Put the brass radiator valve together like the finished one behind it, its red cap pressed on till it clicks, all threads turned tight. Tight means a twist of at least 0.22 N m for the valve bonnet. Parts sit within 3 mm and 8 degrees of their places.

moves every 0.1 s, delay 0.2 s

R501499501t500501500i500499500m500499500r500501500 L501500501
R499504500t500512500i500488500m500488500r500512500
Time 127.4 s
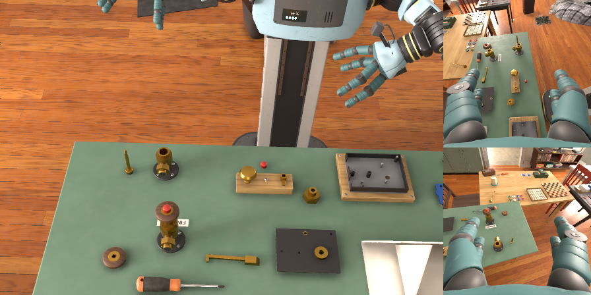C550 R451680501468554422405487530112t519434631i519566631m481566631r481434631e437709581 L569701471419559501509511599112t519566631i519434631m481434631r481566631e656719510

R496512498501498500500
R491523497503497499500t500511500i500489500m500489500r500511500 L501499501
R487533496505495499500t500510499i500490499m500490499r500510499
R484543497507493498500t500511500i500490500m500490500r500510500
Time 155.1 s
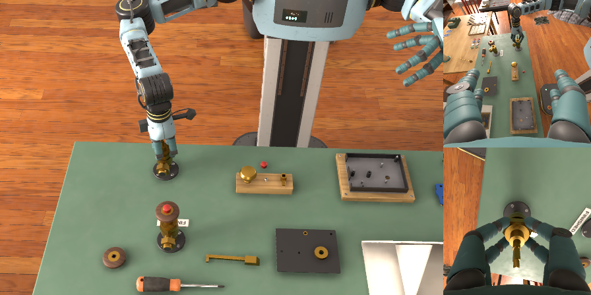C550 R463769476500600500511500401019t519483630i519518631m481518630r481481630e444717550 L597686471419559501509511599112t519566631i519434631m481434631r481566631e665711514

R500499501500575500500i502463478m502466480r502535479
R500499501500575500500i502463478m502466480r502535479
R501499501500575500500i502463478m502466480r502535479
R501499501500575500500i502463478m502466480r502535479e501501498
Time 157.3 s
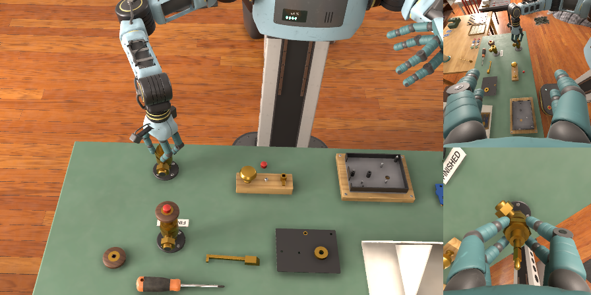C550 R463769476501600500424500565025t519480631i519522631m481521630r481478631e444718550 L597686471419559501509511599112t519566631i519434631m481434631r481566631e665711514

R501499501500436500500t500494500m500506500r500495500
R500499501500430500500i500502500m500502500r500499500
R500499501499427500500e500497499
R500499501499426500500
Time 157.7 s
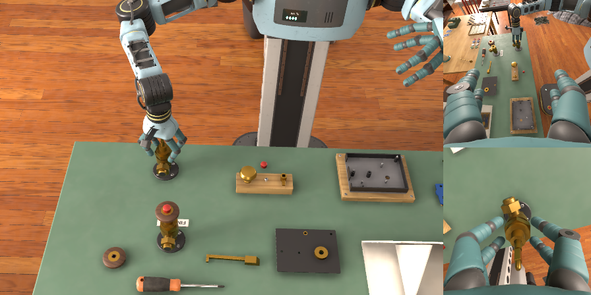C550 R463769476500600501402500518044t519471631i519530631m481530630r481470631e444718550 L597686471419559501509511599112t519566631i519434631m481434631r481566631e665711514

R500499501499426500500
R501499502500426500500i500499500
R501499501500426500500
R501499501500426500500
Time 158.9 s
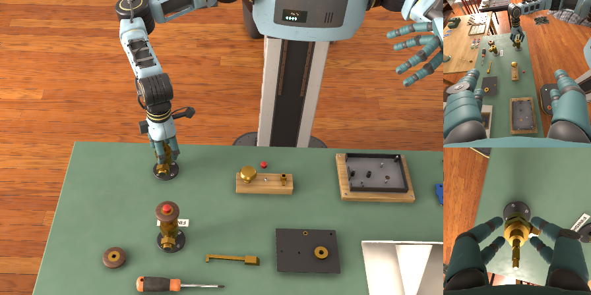C550 R463769476500600500555500416042t519471631i519529631m481530631r481471631e444717550 L597686471419559501509511599112t519566631i519434631m481434631r481566631e665711514

R500499501500426500500e501497497
R501499501500426500500
R501499501500426500500
R501500501500426500500
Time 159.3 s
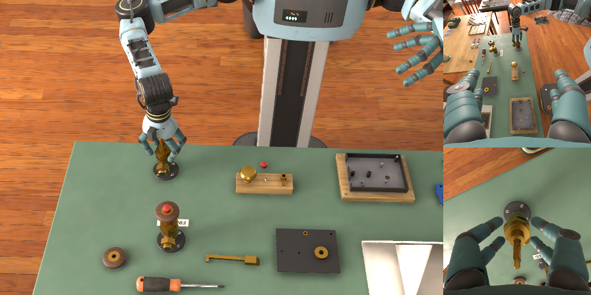C550 R463769476500600500598500479042t519471631i519529631m481530631r481471631e444716550 L597686471419559501509511599112t519566631i519434631m481434631r481566631e665711514

R500500501499426500500
R500500501499426500500
R500499501499426500500
R500499501500429500500e501498497
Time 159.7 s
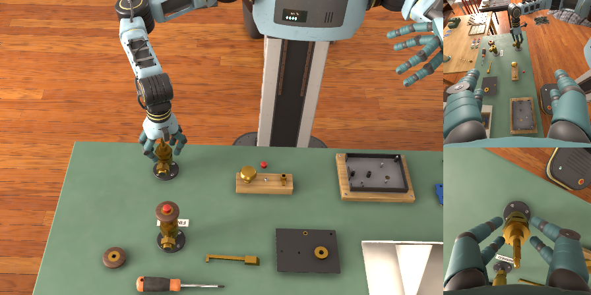C550 R463769476500600500584500554042t519471631i519529631m481530631r481471631e444716550 L597686471419559501509511599112t519566631i519434631m481434631r481566631e665711514

R500499501500447500500
hold
hold
hold
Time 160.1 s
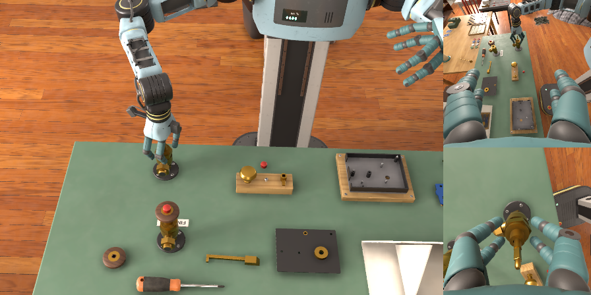C550 R463769476500600500531499595042t519471631i519529631m481530631r481471631e444716550 L597686471419559501509511599112t519566631i519434631m481434631r481566631e665711514

hold
hold
R501499501500502500500t500505500i500495500m500495500r500506500
R501499501500504500500t500511500i500488500m500489500r500512500
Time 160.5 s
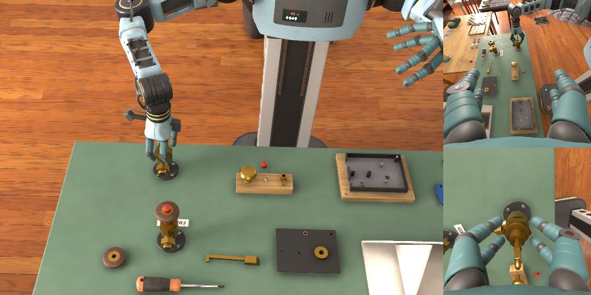C550 R463769476500600500524500597042t519471631i519529631m481530631r481471631e444716550 L597686471419559501509511599112t519566631i519434631m481434631r481566631e665711514

R501499501500505500500t500511500
R500500501500507500500t500504500i500496500m500495500r500501500
R500500501500511500500t500506498i500490497m500490498r500511497
R500500501500519500500t500515493i500476489m500477490r500524489
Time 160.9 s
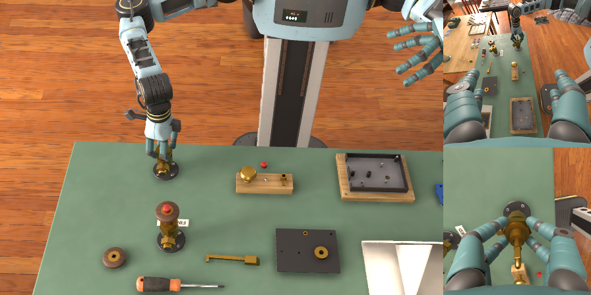C550 R463769476500600500528500596025t519480631i519521631m481521631r481479631e444716550 L597686471419559501509511599112t519566631i519434631m481434631r481566631e665711514

R500499501500536500500t500524489i500465481m500466482r500536480
R501499501500554500500t499520491i500469484m500470485r500531484
R501498501500567500500t499514495i500477490m500478490r500523490
R501498501500574500500t499516494i500473487m500474488r500526487e501498497
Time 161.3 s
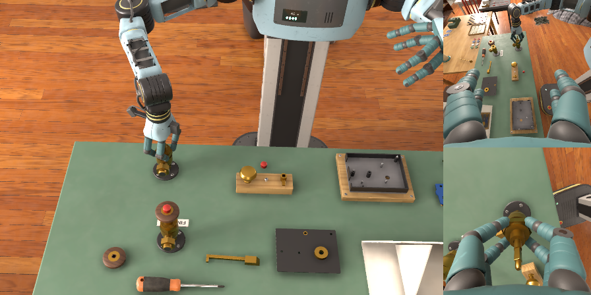C550 R463770476501600500556499583020t519482630i519519630m481519630r481482630e444716550 L597686471419559501509511599112t519566631i519434631m481434631r481566631e665711514

R501499501500576500500t500519492i500470484m500471485r500530484
R501499501500578500500t500521490i500467481m500468482r500533481
R501499501500578500500
R501498501501578500500i500467482
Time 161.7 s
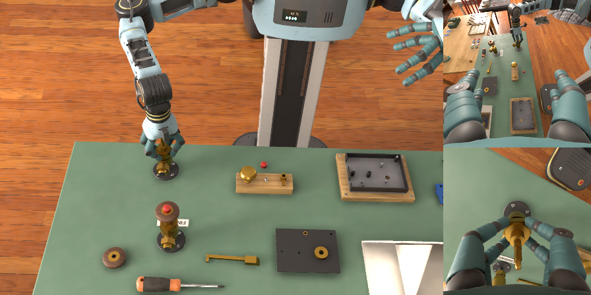C550 R463770476501600500598499519020t519482630i519519630m481519630r481482630e444716550 L597686471419559501509511599112t519566631i519434631m481434631r481566631e665711514

R501498501501578500500
R501498501501578500500
R501498501500578500500
R501498501500578500500e501499497
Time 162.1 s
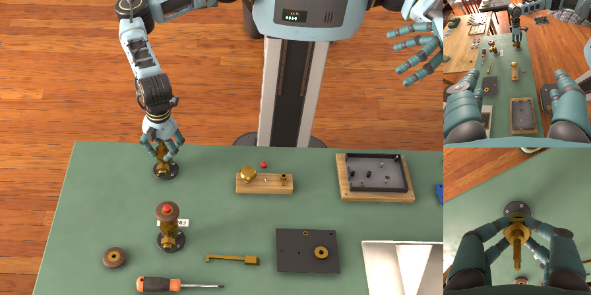C550 R463770476501600500581500441020t520482629i519518630m481518630r481482630e444717550 L597686471419559501509511599112t519566631i519434631m481434631r481566631e665711514

R501498501500578500500
R501498501500578500500
R501498501500578500500
R501498501500578500500
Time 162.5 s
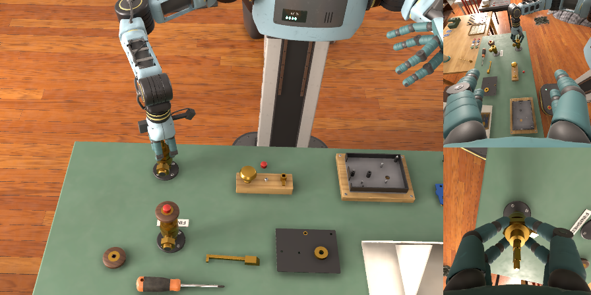C550 R463770476500600500512500401020t520482629i519518630m481518630r481482630e444717550 L597686471419559501509511599112t519566631i519434631m481434631r481566631e665711514

R501498501500578500500
R501498500500578500500
R501498500500578500500e501499498
R501498500500578500500
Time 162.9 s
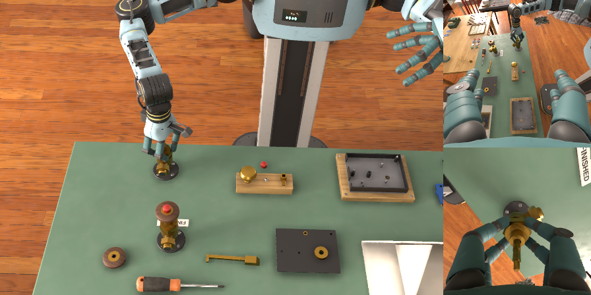C550 R463770476500600500435500424020t520482629i519518630m481518630r481482630e444718550 L597686471419559501509511599112t519566631i519434631m481434631r481566631e665711514

R501498500500578500500
R501498500500575500500
R501498500500556500500
hold
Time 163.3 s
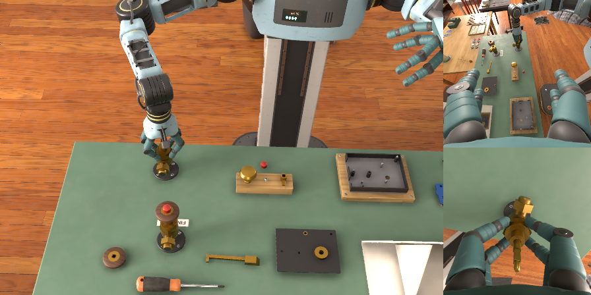C550 R463770476500600501400500495020t520482629i519518630m481518630r481482630e444718550 L597686471419559501509511599112t519566631i519434631m481434631r481566631e665711514

hold
hold
hold
hold
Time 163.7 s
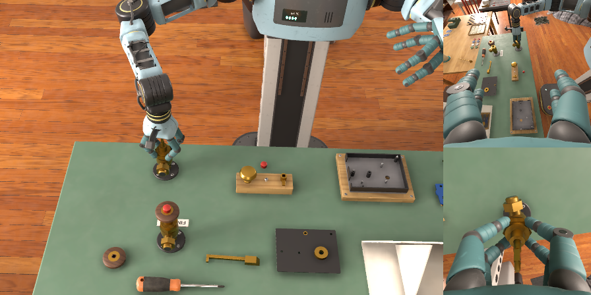C550 R463770476500600501403500523020t520482629i519518630m481519630r481482630e444718550 L597686471419559501509511599112t519566631i519434631m481434631r481566631e665711514

R500498501499498500500t499515494i500474488m500475488r500526488
R500498501499495500500t500505498i500491497m500491497r500509497
R500498501499490500500t500499500i500501500m500501500r500499500
R501498500500481500500t500497500i500503500m500503500r500497500
R501499500500464500500t500495500i500505500m500505500r500496500
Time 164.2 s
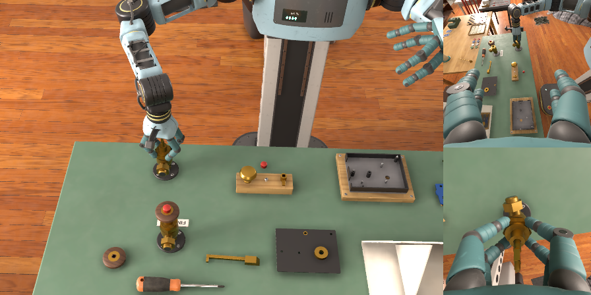C550 R463770476500600500402500522022t520481630i519519630m481519630r481481630e444718550 L597686471419559501509511599112t519566631i519434631m481434631r481566631e665711514

R501499501500447500500t499491501i500508500m500508500r500492500
R501500501500434500500i500508500m500509501r500491500
R500500502500427500500m500506501e500497499
R500499501500425500500i500502501m500503501r500497501
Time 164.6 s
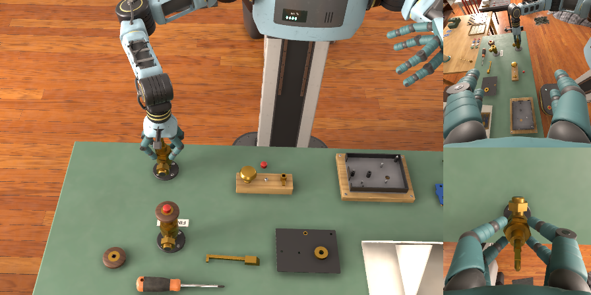C550 R463769476500600500401500484035t519475630i519526631m481525630r481475631e444718550 L597686471419559501509511599112t519566631i519434631m481434631r481566631e665711514

R500499501500424499500
R501499501500424499500r500501500
R501500501500423500500
R500500501500423500500
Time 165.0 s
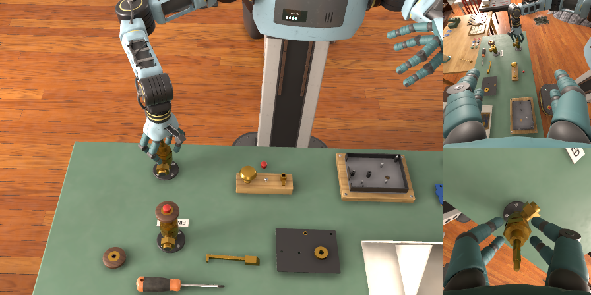C550 R463769476500600500442500419042t519471631i519529631m481530631r481470631e444717550 L597686471419559501509511599112t519566631i519434631m481434631r481566631e665711514

R500499501500423500500e500498500
R500499502500424500500
R500499502499424500500
R500499502500424500500
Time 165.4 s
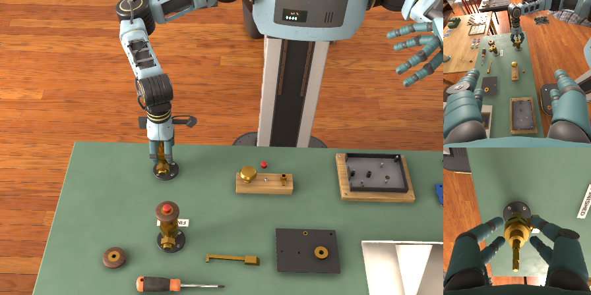C550 R463770476500600500519500402042t519471631i519529631m481530631r481471631e444717550 L597686471419559501509511599112t519566631i519434631m481434631r481566631e665711514

R500499501500423500500
R500499501500423500500
R501499501500423500500e501497497
R501499501500424500500
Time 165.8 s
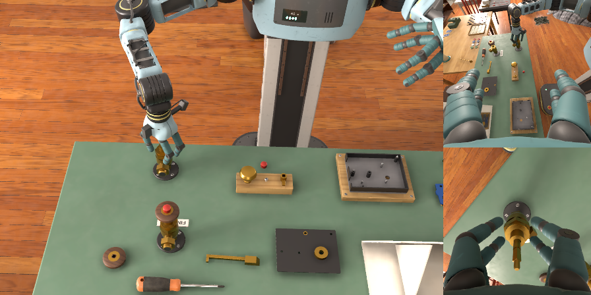C550 R463769476500600500584500445042t519471631i519529631m481530631r481471631e444717550 L597686471419559501509511599112t519566631i519434631m481434631r481566631e665711514

R500499501499424500500
R500500501499424500500
R500500501499427500500
R500500501500446500500
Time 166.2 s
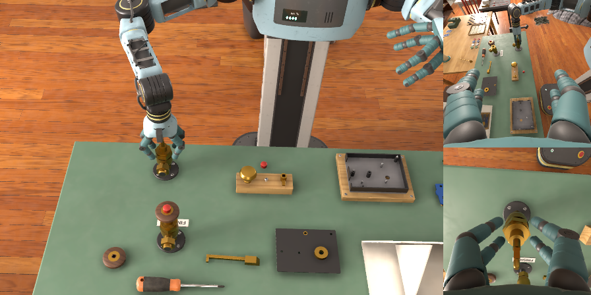C550 R463769476500600500597500523042t519471631i519529631m481530631r481471631e444716550 L597686471419559501509511599112t519566631i519434631m481434631r481566631e665711514

R501499501500468500500
hold
hold
hold
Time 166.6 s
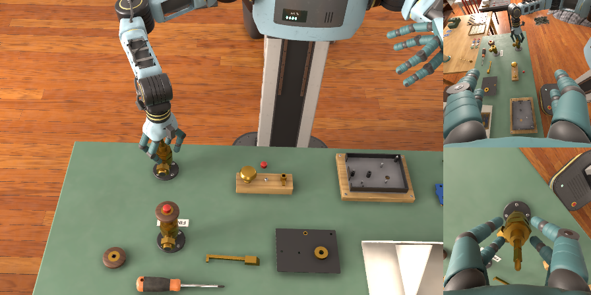C550 R463770476501600500571499570042t519471631i519529631m481530631r481471631e444716550 L597686471419559501509511599112t519566631i519434631m481434631r481566631e665711514

hold
R500499501500502500500t500505501i500493500m500494500r500506501
R500499501500504500500t500511501i500487500m500488500r500512501
R500499501500505500500t500512500m500488500r500512500
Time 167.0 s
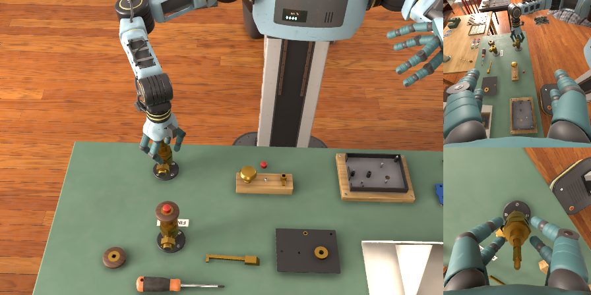C550 R463769476501600500570499572040t519472631i519528631m481529631r481472631e444716550 L597686471419559501509511599112t519566631i519434631m481434631r481566631e665711514

R500500501500507500500t500504499i500493499m500494499r500506499
R500500501500511500500t500511495i500483493m500483494r500517493
R500500501500519500500t500517492i500473487m500474488r500525488
R500499501500535500500t500518493
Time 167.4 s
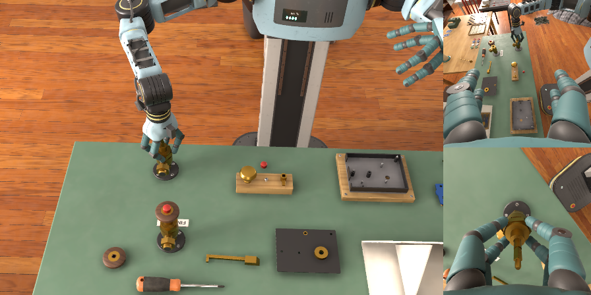C550 R463770476501600500574499567024t519479631i519519631m481520631r481481631e444716550 L597686471419559501509511599112t519566631i519434631m481434631r481566631e665711514

R501499501500552500500m500475489e500498500
R501499501500565501500
R501499501500572501500t499518492i500471485m500472486r500527486
R501499501500575500500t499521491i500468483m500469484r500530484
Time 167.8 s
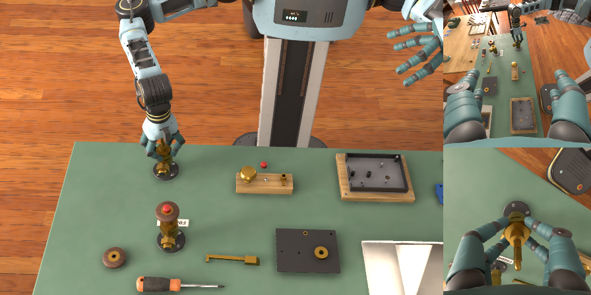C550 R463770476501600500596499528021t519481630i519518631m481519631r481482630e444716550 L597686471419559501509511599112t519566631i519434631m481434631r481566631e665711514

R501499501500576500500t499523490i500465480m500466481r500533482
R501498501500576500500r500533481
R501498501500576500500i500466480e501500498
R501498501500576500500
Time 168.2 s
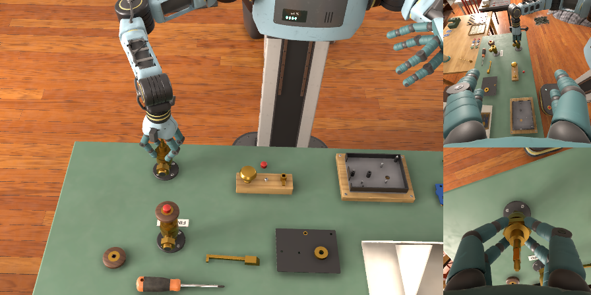C550 R463770476500600500587500451021t519481630i519518631m481519630r481482630e444717550 L597686471419559501509511599112t519566631i519434631m481434631r481566631e665711514

R501498501500576500500
R501499501500576500500
R501499501500576500500
R501499501500576500500
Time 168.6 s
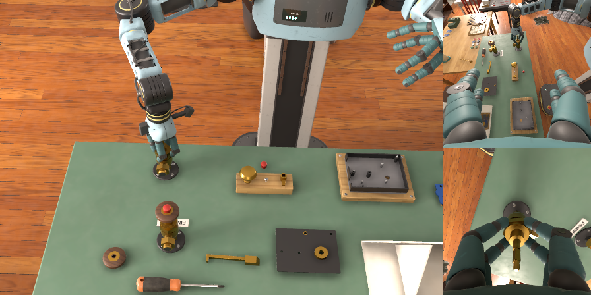C550 R463770476500600500526500403021t519481630i519518631m481519630r481482630e444717550 L597686471419559501509511599112t519566631i519434631m481434631r481566631e665711514

R501498501500576500500e501499497
R501498501500576500500
R501498501500576500500
R501498501500576500500
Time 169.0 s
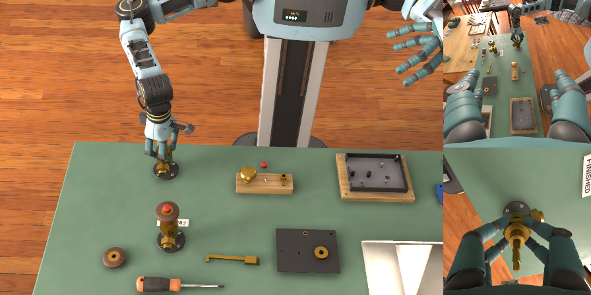C550 R463770476500600500449500414021t519481630i519518631m481519630r481482630e444717550 L597686471419559501509511599112t519566631i519434631m481434631r481566631e665711514

R501498501500576500500
R501498501500576500500
R501498500500572500500
R501498500500554500500
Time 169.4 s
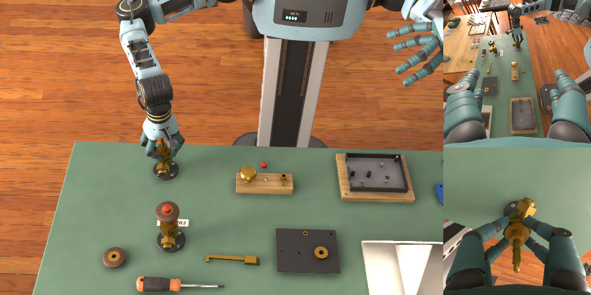C550 R463770476500600500403500477021t519481630i519518631m481519630r481482630e444718550 L597686471419559501509511599112t519566631i519434631m481434631r481566631e665711514

hold
hold
hold
hold
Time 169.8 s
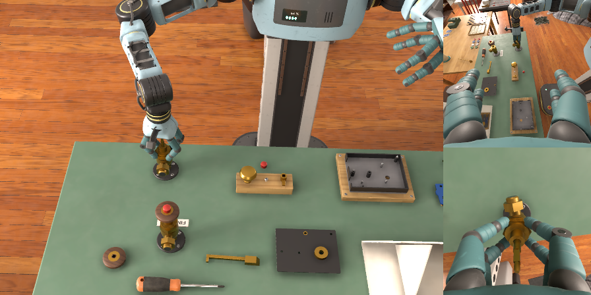C550 R463770476500600501403500523021t519481630i519518631m481519630r481482630e444719550 L597686471419559501509511599112t519566631i519434631m481434631r481566631e665711514

hold
R501498501499498500500t500517493i500473487m500473487r500526488e500496498
R501498501499495500500t500506498i500490497m500490497r500509497
R501498500500489500500t500499500i500501500m500501500r500499500
R501499500500481499500t500497500i500503500m500503500r500497500
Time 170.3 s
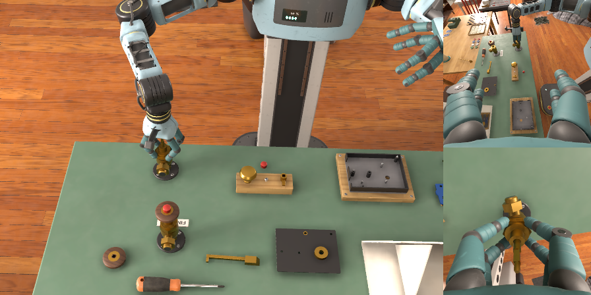C550 R463770476500600500403500523021t519481630i519518631m481519630r481482630e444718550 L597686471419559501509511599112t519566631i519434631m481434631r481566631e665711514

R501499500500464499500t500495500i500504500m500505500r500495500
R501499501500447500500t499491501i500509500m500508500r500491500
R500499501500434500500t499493501i500510500m500509500r500491500
R500499502500427500500i500507499m500506500r500494500
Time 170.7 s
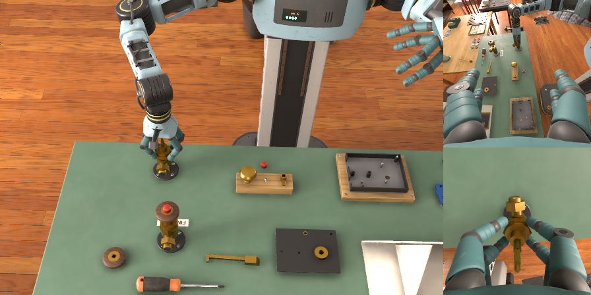C550 R463770476501600500400501500030t519477630i519523631m481523631r481478631e444718550 L597686471419559501509511599112t519566631i519434631m481434631r481566631e665711514

R500499502500425500500t500499500i500502500m500502500r500498500
R501500502499424500500e500498499
R501500501499424500500
R501500501500424500500
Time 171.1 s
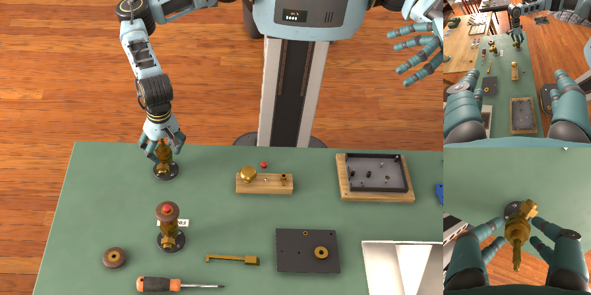C550 R463770476500600501427500432043t518471631i519530631m481529631r481471631e444718550 L597686471419559501509511599112t519566631i519434631m481434631r481566631e665711514

R500499501500423500500
R500499501500423500500
R500499501500423500500e500496499
R500499501500424500500
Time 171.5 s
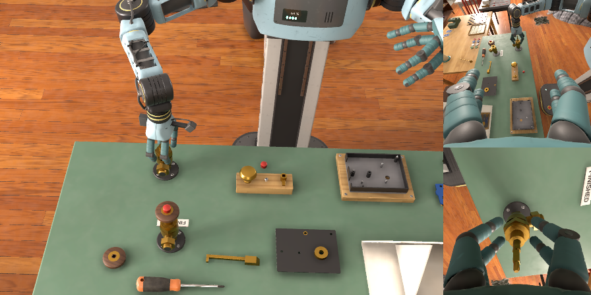C550 R463770476500600500498500400042t518471631i519529631m481529631r481471631e444717550 L597686471419559501509511599112t519566631i519434631m481434631r481566631e665711514

R500499501500424500500
R500499501500424500500
R500499501500423500500
R500499501500423500500
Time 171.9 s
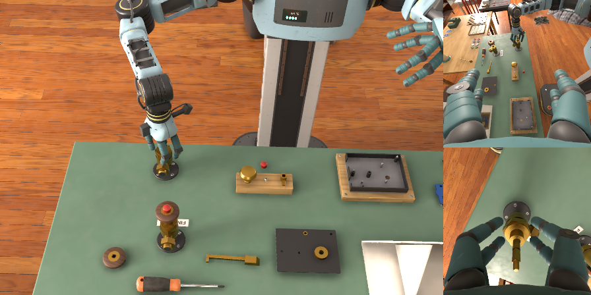C550 R463770476500600500571500430042t518471631i519529631m481529631r481471631e444716550 L597686471419559501509511599112t519566631i519434631m481434631r481566631e665711514

R501500501500423500500
R501500501500424500500
R501500501500424500500
R500499501499427500500e500497499
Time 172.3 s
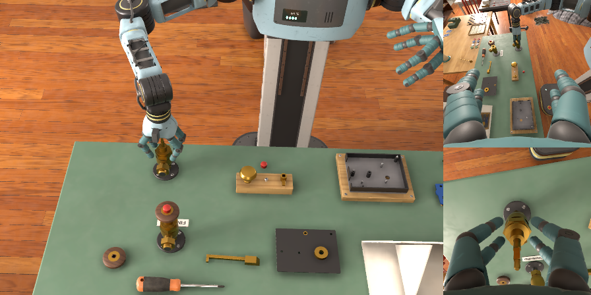C550 R463770476500600500600500503042t518471631i519529631m481529631r481471631e444717550 L597686471419559501509511599112t519566631i519434631m481434631r481566631e665711514

R500499501499446500500
R500499502499468500500
R500499502500486500500
hold
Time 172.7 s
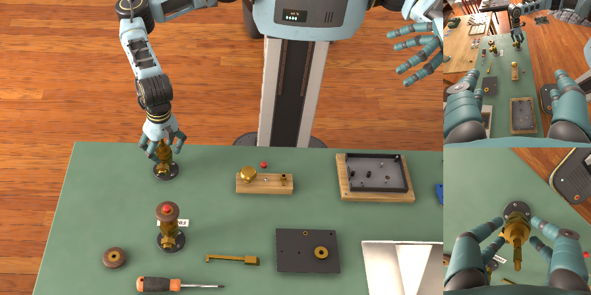C550 R463770476500600500574500567042t518471631i519529631m481529631r481471631e444716550 L597686471419559501509511599112t519566631i519434631m481434631r481566631e665711514

hold
hold
hold
R501499501500502500500t500506500i500494500m500495500r500506500
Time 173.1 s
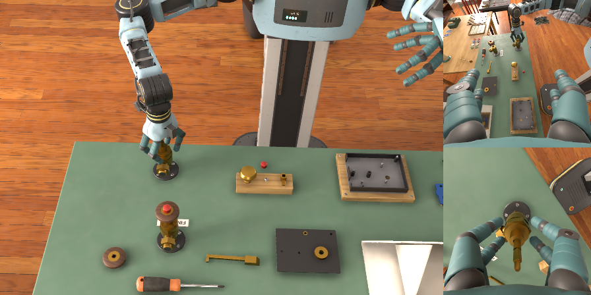C550 R463770476500600500569499572042t518471631i519529631m481529631r481471631e444716550 L597686471419559501509511599112t519566631i519434631m481434631r481566631e665711514

R501499501500504500500t500512500i500488500m500489500r500512500
R501499501500506500500t500512500i500488500m500488500
R500500501500507500500t500502499i500495499m500496499r500504499
R501500501500511500500t500508496i500487494m500487495r500512495
R501500501500518500500t500516492i500477488m500476489r500523489
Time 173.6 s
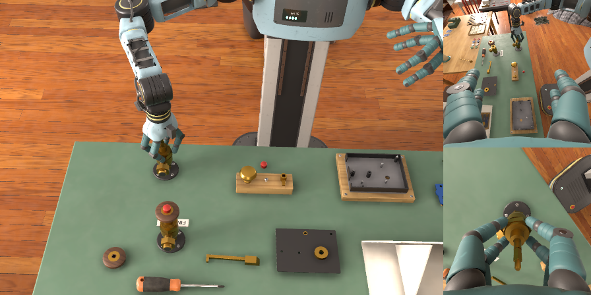C550 R463770476500600500573499569025t519479632i519520632m481522631r481480631e444716550 L597686471419559501509511599112t519566631i519434631m481434631r481566631e665711514

R501499501500535500500i500478490
R501499501500553500500r500521491
R501498501500566500500t500514495
R501498501500572500500t500517494i500476489m500474489r500524489
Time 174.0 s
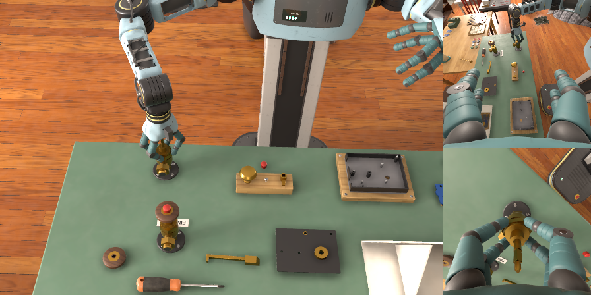C550 R463770476501600500590499544021t519480630i519518630m481520630r481482629e444716550 L597686471419559501509511599112t519566631i519434631m481434631r481566631e665711514

R501498501500574500500t500519492i500473486m500471486r500527486e501499497
R501498501500575500500t499521491i500470484m500468484r500530484
R501498501500576500500
R501498501500576500500
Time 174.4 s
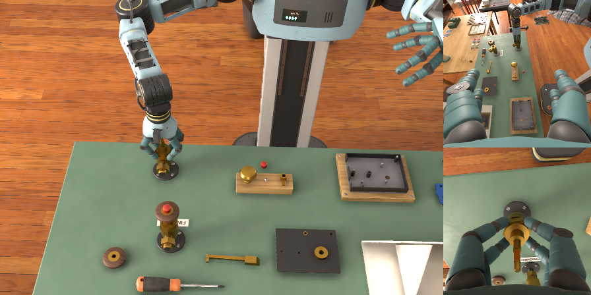C550 R463770476501600500595499470021t519480630i519518630m481519630r481482629e444717550 L597686471419559501509511599112t519566631i519434631m481434631r481566631e665711514

R501498501501576500500
R501498501501576500500
R501498501501576500500
R501498501500576500500e501499497
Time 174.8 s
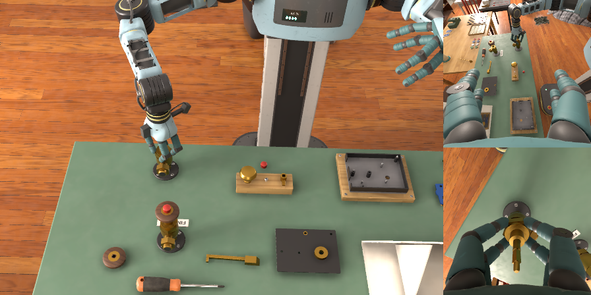C550 R463770476501600500545500411021t519480630i519517630m481519630r481482629e444717550 L597686471419559501509511599112t519566631i519434631m481434631r481566631e665711514

R501498501500576500500
R501498501500576500500
R501498501500576500500
R501498501500576500500
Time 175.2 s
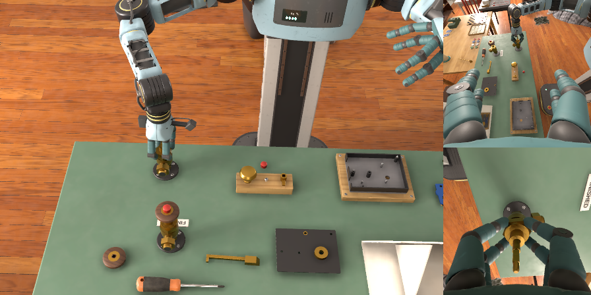C550 R463770476500600500467500406021t519480630i519517630m481519630r481482629e444717550 L597686471419559501509511599112t519566631i519434631m481434631r481566631e665711514

R501498501500576500500
R501498501500576500500
R501498501500576500500e501500498
R501498501500572500500
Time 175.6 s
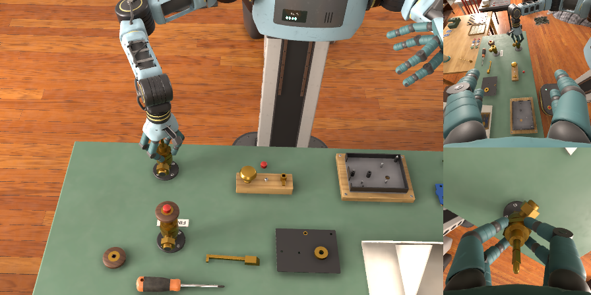C550 R463770476500600500409500458021t519480630i519517630m481519630r481482629e444718550 L597686471419559501509511599112t519566631i519434631m481434631r481566631e665711514

R501498501500554500500
hold
hold
Rt500516494i500478490m500476489r500523490
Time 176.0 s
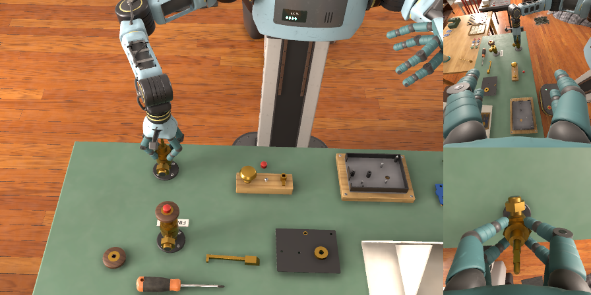C550 R463770476500600500402500519021t519480630i519517630m481519630r481482629e444718550 L597686471419559501509511599112t519566631i519434631m481434631r481566631e665711514

Rt500514495i500480491m500478490r500520491
hold
Rt499512496i500483493m500482492r500517493
R501498500500499500500t500504499i500494498m500494498r500506498
R501498500500496500500t500499500i500501500m500501500r500499500
R501498501500490500500t500497500i500503500m500503500r500497500
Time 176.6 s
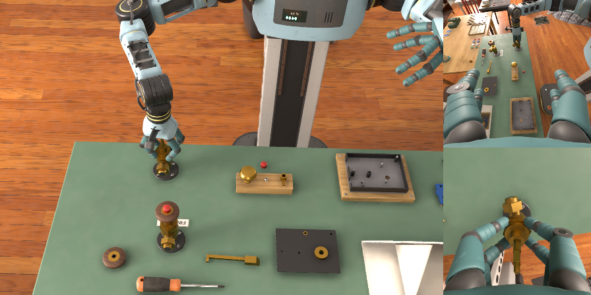C550 R463770476500600500403500523022t519480630i519518630m481520630r481482630e444718550 L597686471419559501509511599112t519566631i519434631m481434631r481566631e665711514

R501499501500482500500t500495500i500504500m500504500r500495500
R501499501500464500500t500492500i500508500m500507500r500492500
R501500501500447500500t500494501i500508501m500507501r500492501
R500500501500434500500i500506501m500505501r500495501
